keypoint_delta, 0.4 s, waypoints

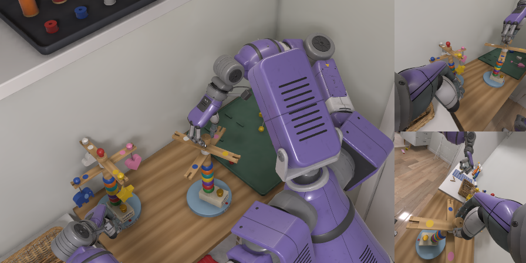R -38 1037 959, 1 100 0, -81 1 -58, 24, tips 15 25 124, 24 64 125, 6 65 125, -10 43 56. L -269 1077 684, 47 87 17, 35 0 -94, 0, tips 21 -44 81, 17 -48 125, 6 -44 74, -10 -40 66. Base. Camera 1344, -4 72 69, 100 6 0

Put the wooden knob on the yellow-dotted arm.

R499501498487500491511500509t500513497i499495499m500493497r500499501 L500500500t500500500i500500500m500500500r500500500
